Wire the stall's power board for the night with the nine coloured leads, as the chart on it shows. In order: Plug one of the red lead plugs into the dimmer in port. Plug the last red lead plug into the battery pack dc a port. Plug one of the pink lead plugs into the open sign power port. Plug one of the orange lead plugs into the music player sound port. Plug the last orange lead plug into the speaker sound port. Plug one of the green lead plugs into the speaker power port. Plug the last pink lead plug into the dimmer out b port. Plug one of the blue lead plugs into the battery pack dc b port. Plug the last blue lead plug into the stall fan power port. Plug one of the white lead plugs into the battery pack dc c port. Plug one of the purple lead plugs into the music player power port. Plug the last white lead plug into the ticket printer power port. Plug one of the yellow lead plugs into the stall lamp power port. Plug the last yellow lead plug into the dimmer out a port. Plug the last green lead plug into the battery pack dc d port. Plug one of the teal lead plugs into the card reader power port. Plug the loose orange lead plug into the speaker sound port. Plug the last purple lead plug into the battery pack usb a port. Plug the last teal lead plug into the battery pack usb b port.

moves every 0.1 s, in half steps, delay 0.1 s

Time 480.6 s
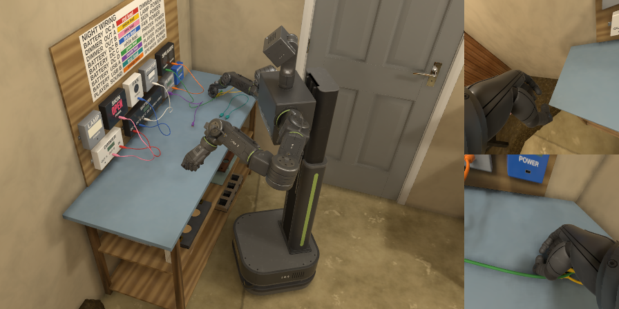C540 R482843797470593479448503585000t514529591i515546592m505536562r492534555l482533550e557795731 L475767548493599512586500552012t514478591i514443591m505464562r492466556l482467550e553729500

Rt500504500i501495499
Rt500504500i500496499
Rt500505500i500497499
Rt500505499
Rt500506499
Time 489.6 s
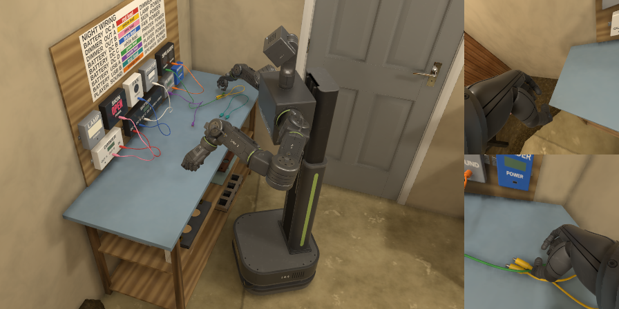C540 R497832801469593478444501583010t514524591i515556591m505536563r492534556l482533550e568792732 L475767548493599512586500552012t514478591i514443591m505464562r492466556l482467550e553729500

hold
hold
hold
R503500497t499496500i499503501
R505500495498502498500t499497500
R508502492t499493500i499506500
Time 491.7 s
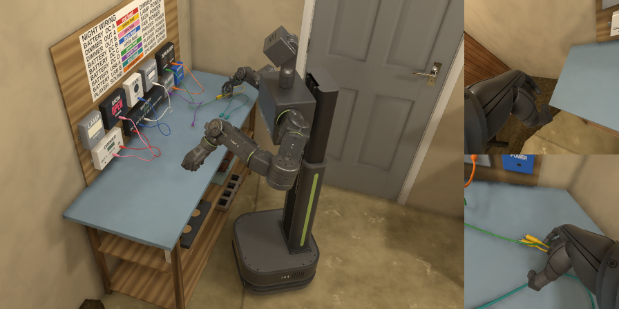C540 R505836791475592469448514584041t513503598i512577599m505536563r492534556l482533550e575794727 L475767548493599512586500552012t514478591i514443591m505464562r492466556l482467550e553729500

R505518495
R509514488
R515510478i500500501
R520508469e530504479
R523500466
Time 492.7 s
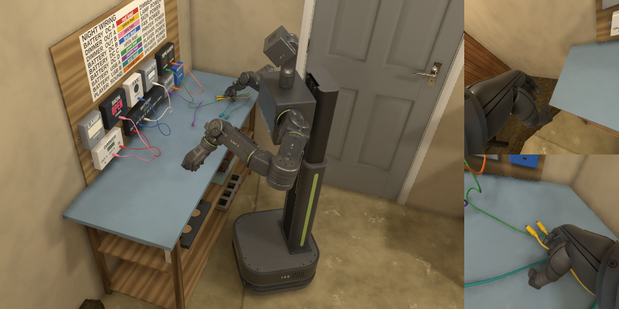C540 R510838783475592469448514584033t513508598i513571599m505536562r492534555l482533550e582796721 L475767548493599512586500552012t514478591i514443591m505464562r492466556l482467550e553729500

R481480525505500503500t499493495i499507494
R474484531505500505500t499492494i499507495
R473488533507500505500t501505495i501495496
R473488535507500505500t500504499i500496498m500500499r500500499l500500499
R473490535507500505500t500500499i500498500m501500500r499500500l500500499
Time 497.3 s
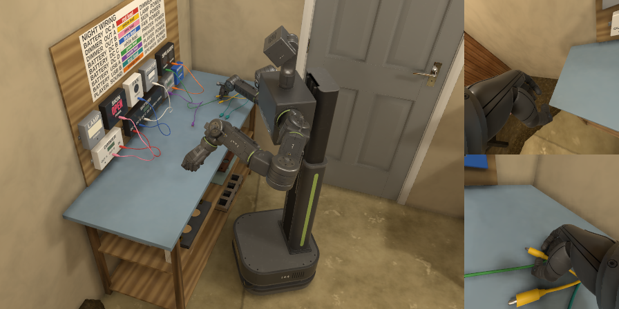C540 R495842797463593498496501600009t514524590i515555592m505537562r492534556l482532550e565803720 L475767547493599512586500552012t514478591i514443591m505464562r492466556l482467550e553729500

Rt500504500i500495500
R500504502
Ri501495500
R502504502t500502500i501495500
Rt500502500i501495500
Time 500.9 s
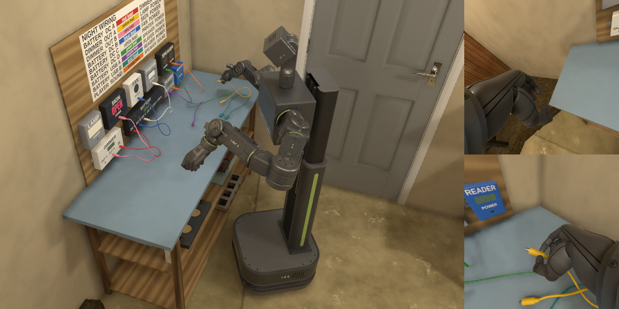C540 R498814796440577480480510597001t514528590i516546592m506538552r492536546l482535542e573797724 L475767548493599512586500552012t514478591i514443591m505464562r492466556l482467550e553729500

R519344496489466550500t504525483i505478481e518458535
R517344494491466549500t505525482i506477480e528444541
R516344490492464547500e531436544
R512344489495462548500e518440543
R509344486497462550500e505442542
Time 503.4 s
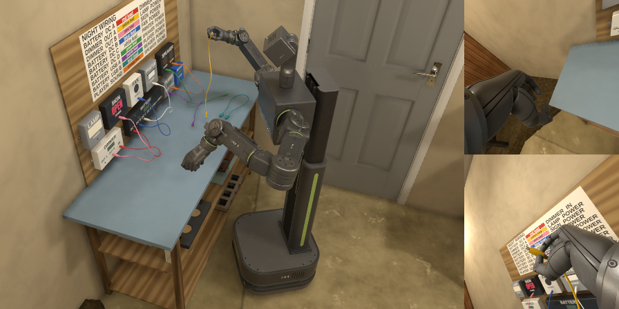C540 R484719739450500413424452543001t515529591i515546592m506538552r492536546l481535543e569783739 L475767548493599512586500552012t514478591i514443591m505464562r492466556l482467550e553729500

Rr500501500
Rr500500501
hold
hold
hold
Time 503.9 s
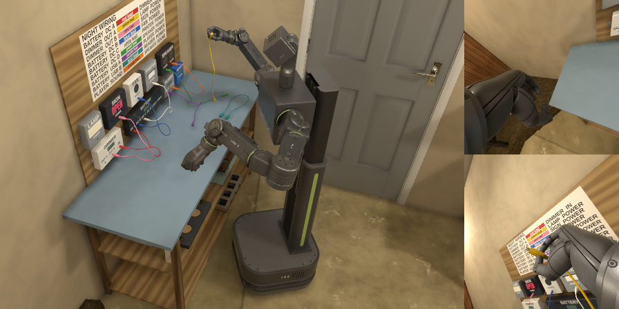C540 R484719739450500413424452543001t514528591i515546592m506538552r491537547l481535542e569783739 L475767548493599512586500552012t514478591i514443591m505464562r492466556l482467550e553729500

B502503500
B506510500
B512520500
R499496488 B517530500
B522539500
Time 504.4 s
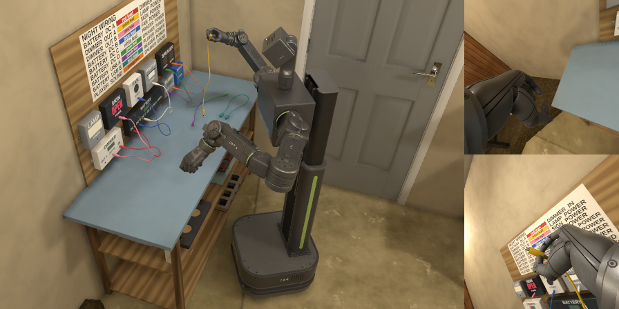C540 R482720734450500413424452544001t514528591i515546592m506538552r491537547l481535542e567783734 L473767542493599511586500552012t514478591i514443591m505464562r492466556l482467550e551729496

B527546500
B530551500
B532555500
B533557500
B532556500
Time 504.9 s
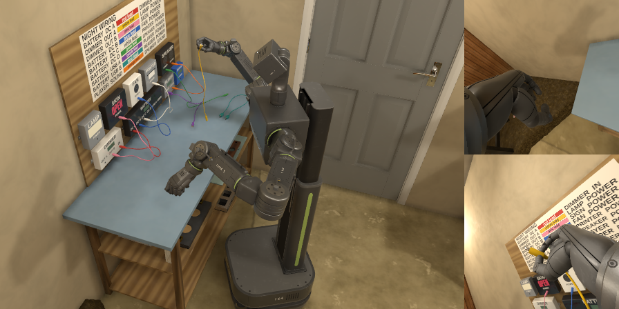C540 R472720703450500413424452543001t514528591i515546592m506538552r491537547l481535542e558783706 L463767512493599512586500552012t514478591i514443591m505464562r492466556l482467550e541729468

B531554500
B529550500
B525544500
B521536500
B516527500
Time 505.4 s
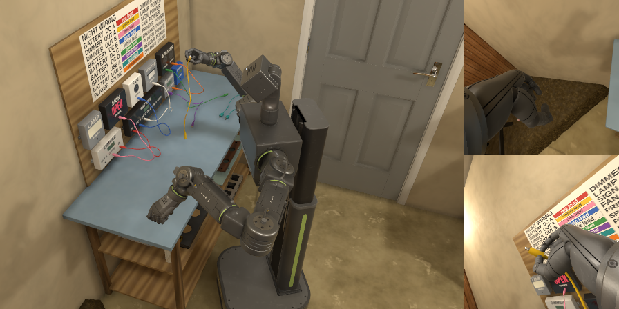C540 R461719673450501413424452543001t514528591i515546592m506538552r491537547l481535542e547783675 L453768482493599512586500552012t514478591i514443591m505464562r492466556l482467550e531729437

B510518500
B505508500
hold
hold
hold
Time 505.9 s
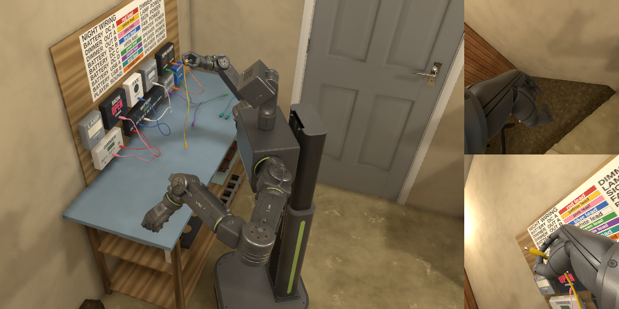C540 R459719667450500413424452543001t514528591i515546592m506538552r491537547l481535542e544783666 L450767475493599512586500552012t514478591i514443591m505464562r492466556l482467550e528729428

hold
hold
hold
hold
hold
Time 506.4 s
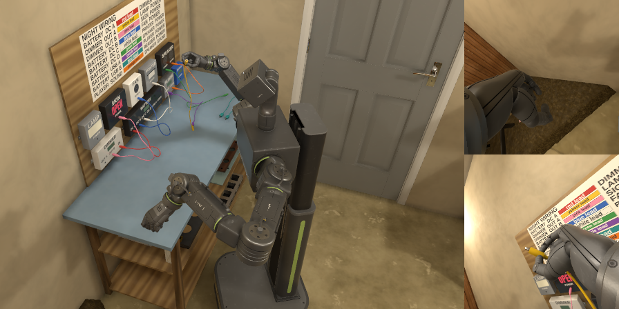C540 R459719667450500413424452543001t514528591i515546592m506538552r491537547l481535542e544783666 L450767475493599512586500552012t514478591i514443591m505464562r492466556l482467550e527729428

hold
hold
R501498496
R499498486
R494498473500500502500
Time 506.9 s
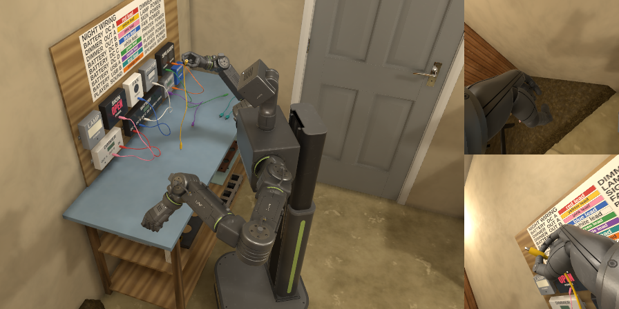C540 R459719666450500413424452543001t514528591i515546592m506538552r491537547l481535542e544783666 L450767475493599512586500552012t514478591i514443591m505464562r492466556l482467550e528729428

R484498446
R476496421499498504500
R465498393499496504500
R459498374499496506500t501515492i503486491m500500501l501500501e500486508
R452502363497494505500t502517490i504484489
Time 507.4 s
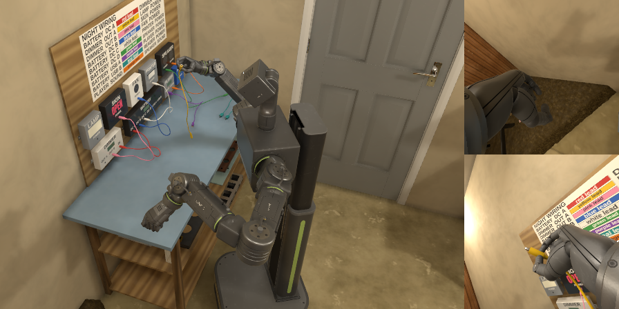C540 R453719652451499413424450543001t514528591i515546592m506538552r491537547l481535542e544784666 L450767475493599512586500552012t514478591i514443591m505464562r492466556l482467550e527729428

R450508364494492501500t502520488i504482487
R447522375486486493500t503522486i505480484
R444536390478478485500t504524484i506478482
R438552409469468474500t505525482i506477480
R434562425463462465500
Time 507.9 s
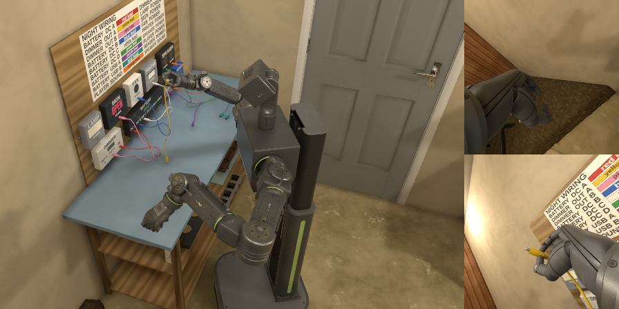C540 R441723625460492408419457539001t513529591i515546592m506538552r491537547l482535543e540777671 L450767475493599512586500552012t514478591i514443591m505464562r492466556l482467550e527728428

R435562439462456457500
R439556448462454451500
R443548456465452444500
R447540459470454439500
R450536462475456436500
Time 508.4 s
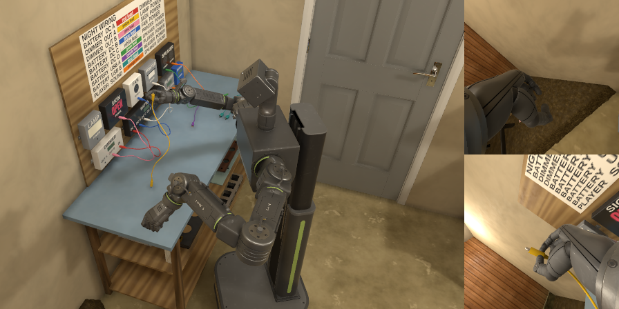C540 R428734613486474404401495516001t514529591i515546592m506538552r491537547l482535543e524778672 L450767475493599512586500552012t514478591i514443591m505464562r492466556l482467550e528728428

R451534464481460437500e434448515
R454534468488466439500e434454509
R456534471493472442500e439460504
R461536474499478443500e444452505
R464540475504482444500e447452502
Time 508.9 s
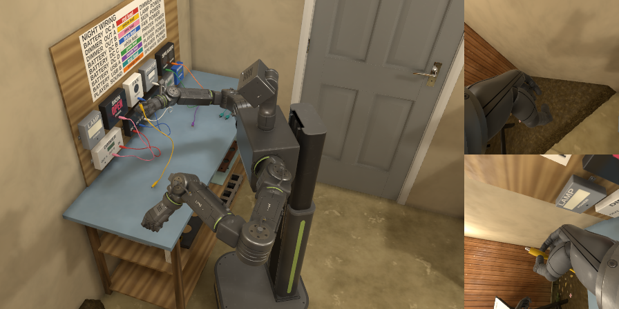C540 R419742606499465406408538487001t514529591i515546592m506538552r491537547l482535543e511769674 L450767475493599512586500552012t514478591i514443591m505464562r492466556l482467550e528729428

R462546478508486445500e446454498
R460552478512490444500e447460494
R457558481515496441500
R453564484521500438500
R450568489525508437500
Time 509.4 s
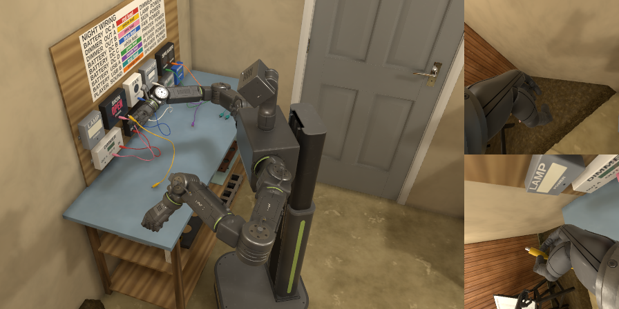C540 R409753601494472404433572483001t514529591i515546592m506538552r491537547l482535543e499761674 L450767475493599512586500552012t514478591i514443591m505464562r492466556l482467550e528729428

R447572492530514436500
R444574496535524437500
R441574503537530438500
R441570509540540442500
R442566513543546445500
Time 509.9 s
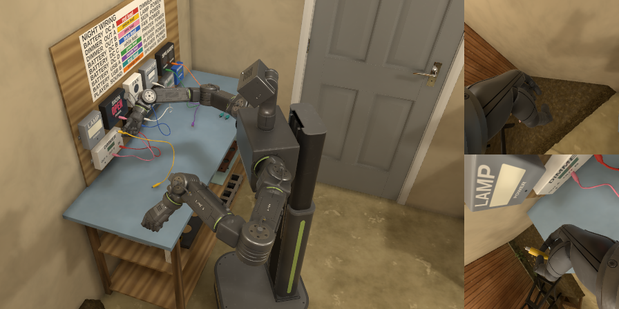C540 R396770600474500403473596507000t514529591i515546592m506538552r491537547l482535543e486760667 L450767475493599512586500552012t514478591i514443591m505464562r492466556l482467550e528729428

R442558515543552453500
R442550517543552462500e437484447
R448542514536548471500e443482449
R454534513530540479500e450482452
R465526508522530487500e463482463
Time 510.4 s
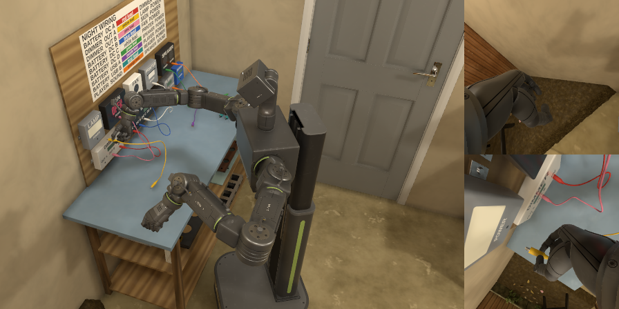C540 R383783604449537422511592537000t514529591i515546592m506538552r491537547l482535543e474757658 L450767475493599512586500552012t514478591i514443591m505464562r492466556l482467550e528729428

R475516506514520491500
R488508503509512496500
R496502501t505523484i506478482
Rt504519488i505481486m500500499r500500499l500500499
Rt503515491i503485490
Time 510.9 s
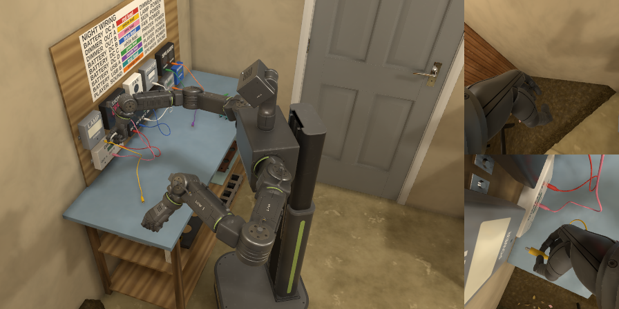C540 R378786606442546433521588543001t514529591i515546592m506538552r491537547l482535543e468754653 L450767475493599512586500552012t514478591i514443591m505464562r492466556l482467550e528729428

Rt503513493i503487492
hold
Rm500500501l500500501
hold
hold
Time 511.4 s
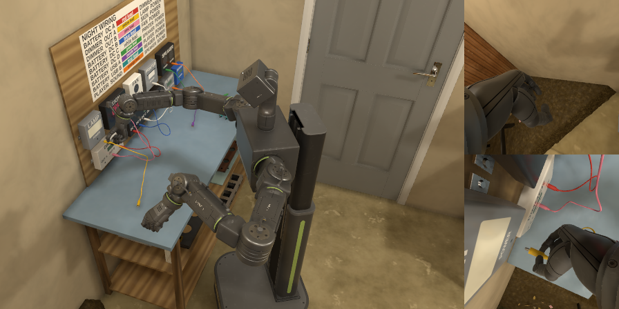C540 R378786606442546433521588543001t514528591i515546592m506538552r491537546l481535542e468755652 L450767475493599512586500552012t514478591i514443591m505464562r492466556l482467550e528729428

hold
hold
hold
hold
hold
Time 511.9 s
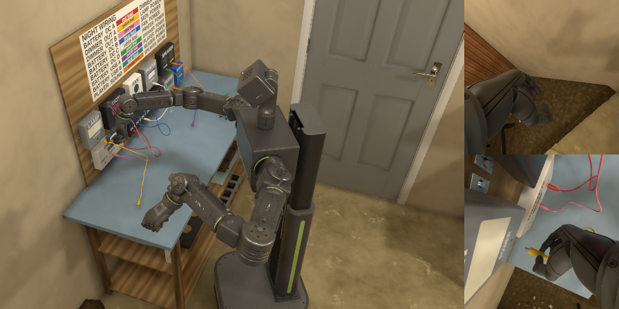C540 R378786606442546433521588543001t514528591i515546592m506538552r491537546l481535543e468755652 L450767475493599512586500552012t514478591i514443591m505464562r492466556l482467550e528729428

hold
hold
hold
hold
R497498505
R490496509e490488492
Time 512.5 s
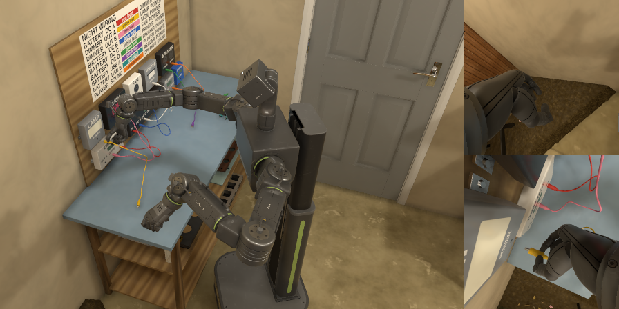C540 R378786606442546433521588543001t514528591i515546592m506538552r491537546l481535543e468755652 L450767475493599512586500552012t514478591i514443591m505464562r492466556l482467550e528729428

R484494512498500500500e488484491
R482492512e487484489
R482494512
R482496510
R483498508500500500500
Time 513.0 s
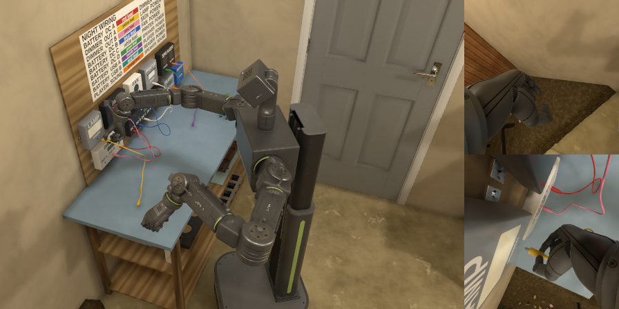C540 R375786608442546432521588542001t514528591i515546592m506538552r491537546l481535543e467752651 L450767475493599512586500552012t514478591i514443591m505464562r492466556l482467550e528728428

R486498503
R492500502
hold
R500498502
R501494504
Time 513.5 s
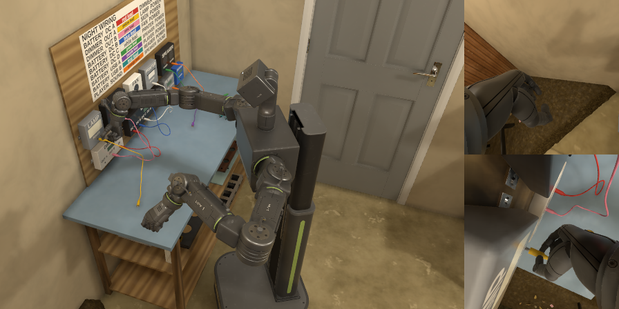C540 R372786609443546432521588542001t514528591i515546592m506538552r491537546l481535543e465752649 L450767475493599512586500552012t514478591i514443591m505464562r492466556l482467550e528728428

R498496502
R496500501
R496502499t502516491i503485490r500500501
Rt503519489i504483488
Rt504521487i505481486
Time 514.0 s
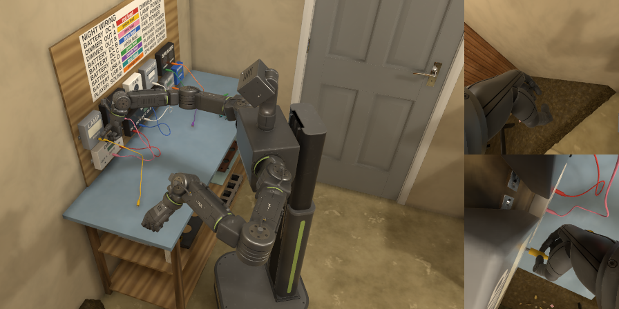C540 R372786609443546432521588542001t514528591i515546592m506538552r491537546l481535543e465752648 L450767475493599512586500552012t514478591i514443591m505464562r492466556l482467550e528728428

Rt504523485i505479483
Rt505525483i506477481
Rt505525482i506477480
R496500501
R492500502
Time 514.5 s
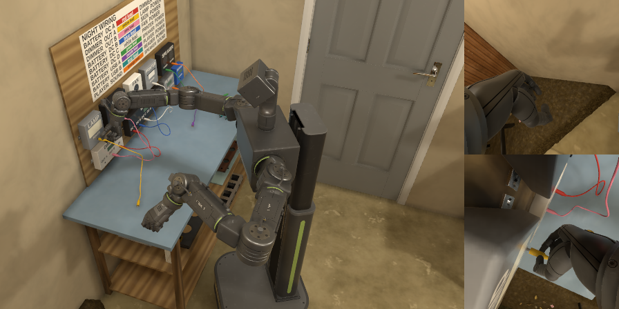C540 R372786609442546432521588542001t514529591i515546593m506538553r492537547l481535543e464752648 L450767475493599512586500552012t514478591i514443591m505464562r492466556l482467550e528728428

R489500505
R485498507
R485498506
R483500506
R483500506
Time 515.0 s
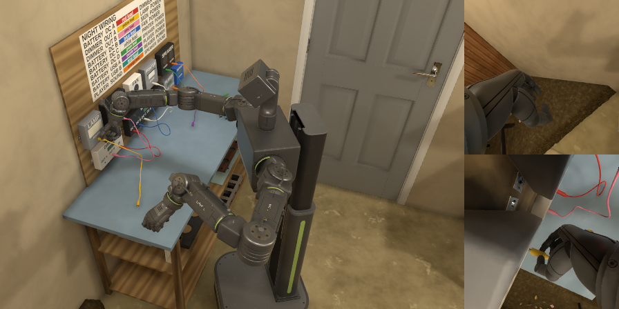C540 R370786609443546432521588542000t512530590i515547593m506538553r492537547l481535543e463752646 L451767475493599512586500552012t514478591i514443591m505464562r492466556l482467550e528728428

hold
R495498503
R500498502
R504498501
R508498500
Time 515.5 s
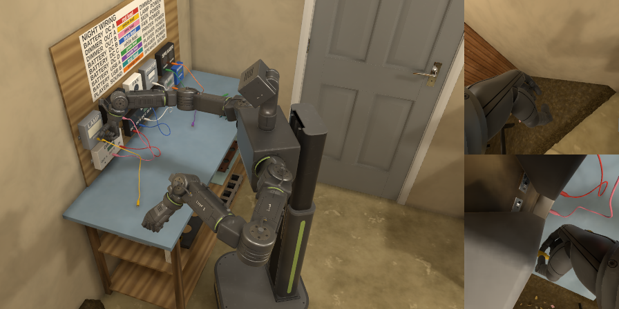C540 R369786610442546432521588542000t511530590i515547593m506538553r492537547l481535543e463752645 L450767475493599512586500552012t514478591i514443591m505464562r492466556l482467550e528728428

R508498500
R508498500
hold
Rt506521486i505479483r500500499
Ri505480484
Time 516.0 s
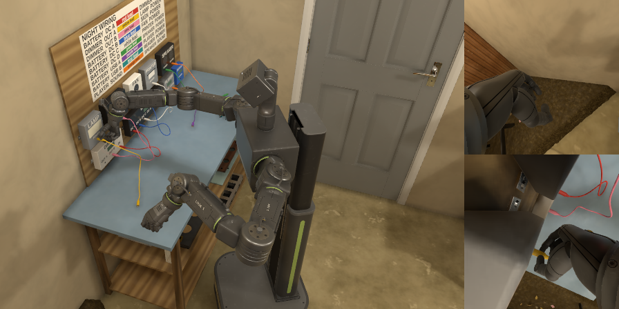C540 R370786609442546432521588542000t513529591i515547593m506538553r492537547l481535543e463752647 L450768475493599512586500552012t514478591i514443591m505464562r492466556l482467550e528728428

Rt506523484i505478482
Rt505519488i504481486
Rt501507497i501493497 Lt500496499i500503499m500500499r500500499l500500499
Rt500499500i500501500 Lt500499500i500501500m500499500l501500500
Rt500499500 Lt500496499i500503499m500500499l500500499
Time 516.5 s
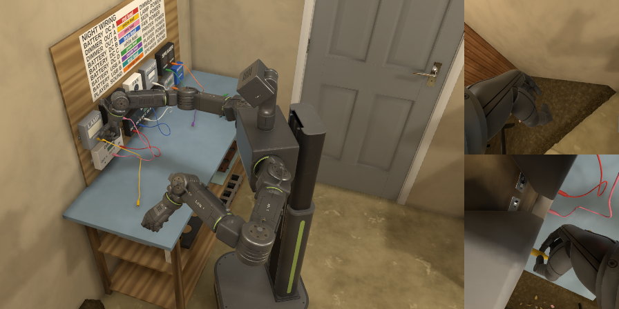C540 R370786610442546432521588542001t513529591i515547593m506538553r492536546l481535543e464752647 L450767475493599512586500552010t515476590i514444591m505464562r492466555l482467550e528728428

Rt500498499i500502499 Lt500501500i500500501m500500501l501500500
Rt500498499i500502499
Rt500495499i499506499m500500501r500500501l500500501 Lr500500501l500500501
Rt500491500i499511499m500499505r500499503l501498504
Rt500491500i498512499r500497504l500499503
Rt500495500i499508499m500500505r500499504l501498504
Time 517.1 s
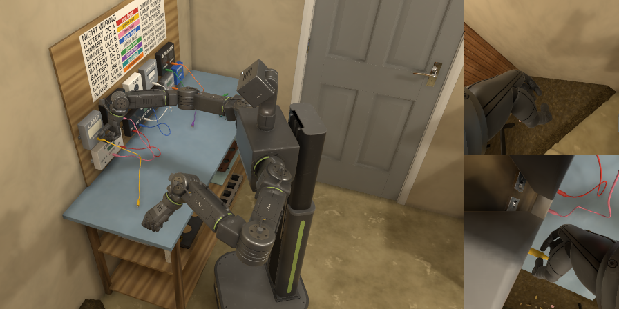C540 R370786609443546432521588542011t513522590i515554592m506538554r492536548l481535544e464752647 L450767475493599512586500552010t514477590i515445592m505464563r492466556l482467550e528728428

Ri499503500m500500505l500500503
Rr500500502
Rm499499503r500500502l500500501
Rl501500501
Rr500500502
R506498499m500500501
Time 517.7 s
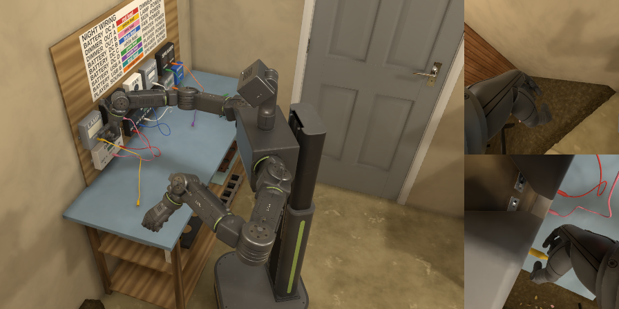C540 R370786609443546432521588542019t513517590i514562592m505536562r492535553l482533549e464752647 L450767475493599512586500552010t514477590i515445592m505464563r492466556l482467550e528728428

R510498500l500500501
R516496500r500500501
R525494502l500499501
R535492508
R544490514t501502500i500497500r500499501
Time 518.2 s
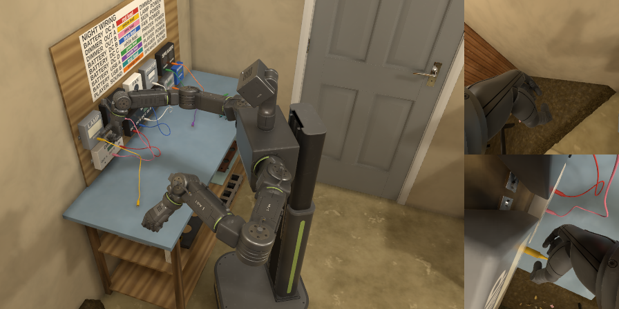C540 R373785609442546432521588542019t513517590i514562592m505536563r492534555l482533550e465752649 L450767475493599512586500552010t514477590i515445592m505464563r492466556l482467550e528728428

R556484522500498500500t501503500i501497499
R567480526502494502500t501510498i501490497m500500498r500500498l500500498 L504502499
R576480520507486505500t500503500i500497500m501500500r500500501l501500500 L507514496502508500500
R584484509510474508500t500506498i501493498m500500499r500500499l500500499 L513530493502516500500
R590492490517458512500t500496501i500502501m500500501r500500501l500500501 L527556486506532499500
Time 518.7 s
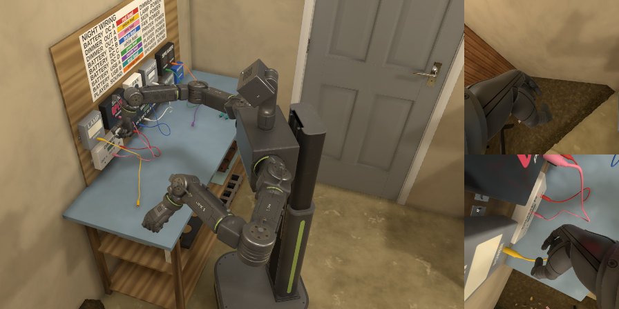C540 R386782613444546431517588545009t514524590i515555590m505536562r492534555l482533549e474751659 L451769475493599512587500550010t514477590i515445592m505464563r492466556l482467550e528729428

R591502469523444519500t500501500i500497500 L544576478508544498500
R595512450528436524500t500497502i499503502 L561580472510554498500
R598520437528430531500t500499501e540492530 L573572469510556498500
R600530428525434535500e539492528 L579554468510552500500
R599534422520438541500 L579538468510548500500
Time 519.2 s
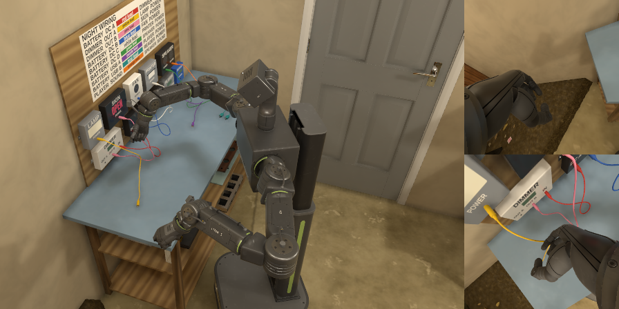C540 R405784605467553422482578560011t514522591i514556592m505536562r492534555l482533550e485750668 L461784470501598519598496518010t514477590i515445592m505464563r492466556l482467550e546738425

R595540421516452542500i500501500 L579522468510546500500
R587540421513464538500 L577512468508544498500
R576538427514480524500 L576506464508544498500e579522521
R565532434516494509500 L574502463507544496500e568528521
R553526445521504493500 L575504458509546496500e556524520
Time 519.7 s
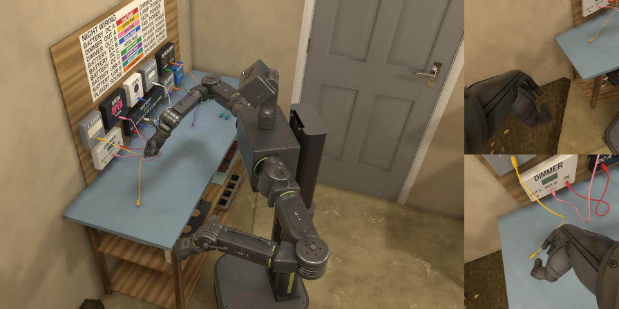C540 R424793588476556421447561559012t514522591i514557592m505536562r492534555l482533550e490751671 L478788463508597523599495485010t514477590i515445592m505464563r492466556l482467550e567743427

R541518456522512481500 L572504455509548496500e547520518
R530510469519514477500 L569508451510550498500
R522504481513514476500e457502467 L563508453510548498500
R514502491508510482500e470494476 L550508460508540498500
R509500496505506487500e478486483 L535506472503530497500
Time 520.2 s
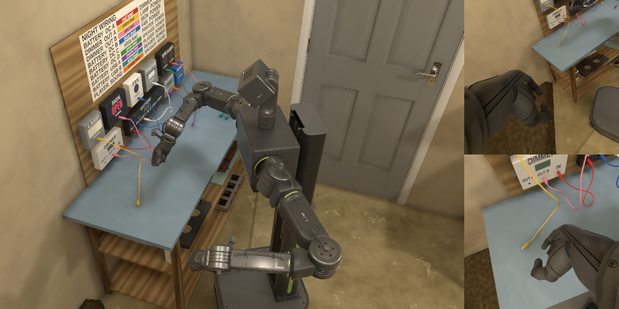C540 R431797580478569431460558571012t514522591i514557592m505536562r492534555l482533550e480756664 L492790453518595525588496452010t514477590i515445592m505464563r492466556l482467550e577747431

R504500499503504493500 L519502485502518498500
L509500494
hold
R502498502
hold
hold
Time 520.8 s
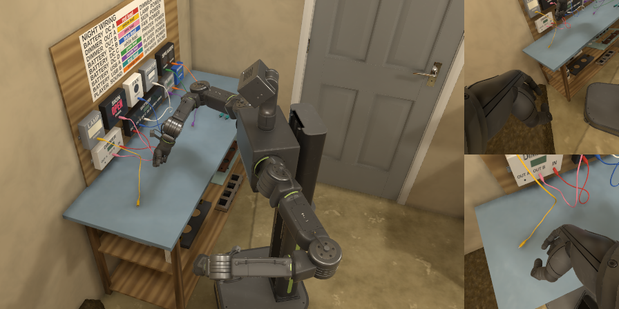C540 R432797580479571432464559572012t514522591i514557592m505536562r492534555l482533550e477754662 L495790450522595524582496444010t514477590i515445592m505464563r492466556l482467550e577748431

B500501497
B501503488
B502507475
B503510461
B504513450
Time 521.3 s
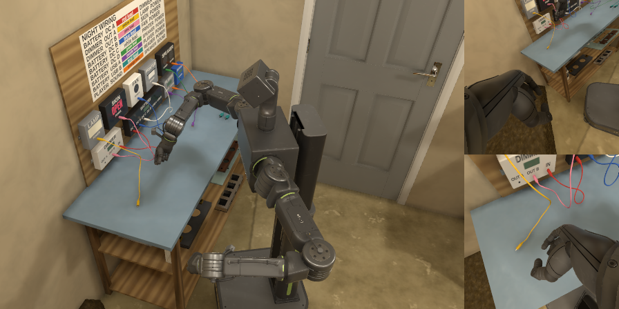C540 R433797585475570433468559574012t514522591i514557592m505536562r492534555l482533550e481754663 L490790451523595523579496439010t514477590i515445592m505464563r492466556l482467550e572748429

B504516441
B505518433
B506520428
B506520425
B506520425
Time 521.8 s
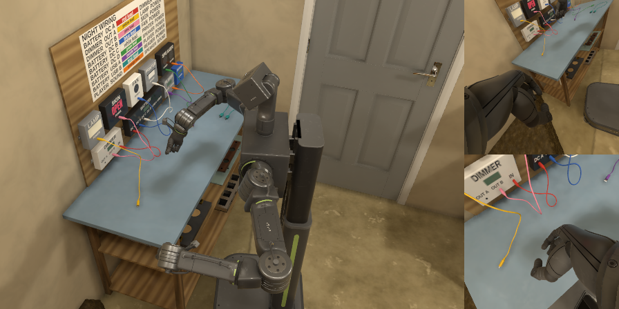C540 R442797603460570441487559580012t514522591i514557592m505536562r492534555l482533550e506754668 L465790460528595517562496422010t514477590i515445592m505464563r492466556l482467550e541748419

B506519428
B505518433
B504516440
B504513450
B503510461
